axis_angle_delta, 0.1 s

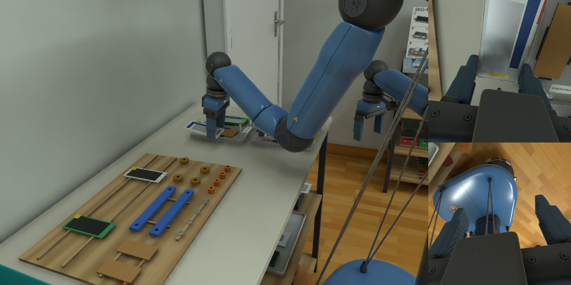R 243 -261 -10, 0 0 -100, -26 -97 0, 94. L 561 179 75, 15 -1 -99, 34 -94 6, 58. Base. Camera -242 944 567, 66 -62 -44, -70 -71 -6

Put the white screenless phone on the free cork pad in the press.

right position: 0.0 0.0 0.0
left position: 1.6 -6.2 0.0; rotation: -0.20 0.96 -0.19 2.6; gripper: 5.2
base: 0.0 0.0 0.0
